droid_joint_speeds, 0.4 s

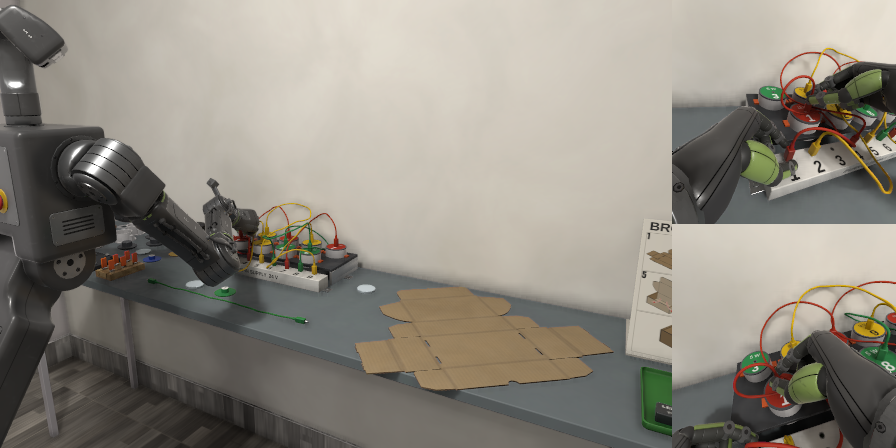R joints 40 9 -46 81 -2 -53 98, 647 12 911, 43 61 -67, 86 -51 9, 0, tips 21 37 124, 22 53 126, 6 43 67, -10 40 60, -21 40 54. L joints 65 41 -97 80 53 -1 79, 583 81 855, 6 -77 -63, -99 2 -11, 9, tips 15 -29 125, 15 -64 126, 6 -44 74, -10 -40 66, -21 -39 59. Torso joints 431. Base. Camera -522 -1027 1339, 83 49 -26, 51 -86 0

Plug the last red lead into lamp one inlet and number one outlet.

[-0.02, 0.03, -0.02, -0.01, -0.02, 0.09, -0.02, 1.00, 0.002, 0.009, -0.006, 0.003, -0.009, -0.005, 0.000, 0.001, -0.007, -0.001, 0.003, -0.006, -0.001, 0.003, -0.007, 0.00, 0.00, 0.00, 0.00, 0.00, 0.00, 0.00, 0.90, 0.000, 0.000, 0.000, 0.000, 0.000, 0.000, 0.000, 0.000, 0.000, 0.000, 0.000, 0.000, 0.000, 0.000, 0.000, 0.000, 0.000, 0.000, 0.000]
